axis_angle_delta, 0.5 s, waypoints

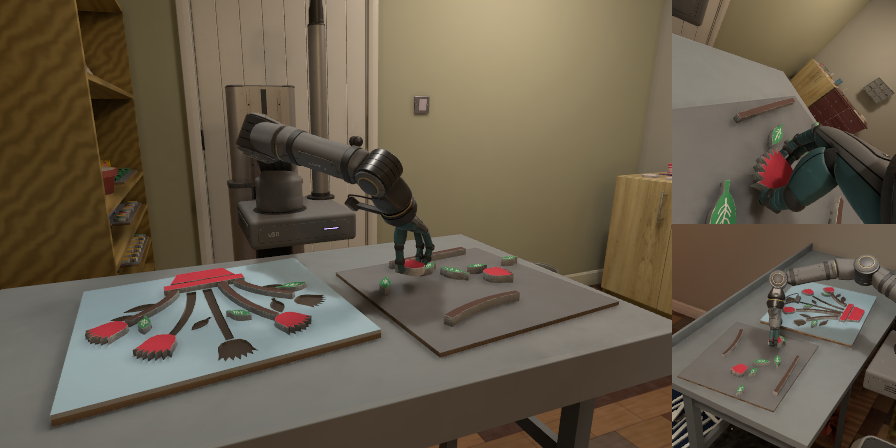R 526 159 53, 0 0 -100, -35 94 0, 42, tips 12 12 105, 18 67 106, 3 66 105. Base. Camera 1211 -233 329, -92 32 -24, 33 94 -2

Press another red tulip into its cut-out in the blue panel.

position: 0.1 -3.1 1.9; rotation: 0.01 0.00 -1.00 24.7; gripper: 3.7; thumb: 0.0 0.2 0.0; index: 0.0 -0.2 0.0; middle: 0.0 0.0 0.0
base: 0.0 0.0 0.0
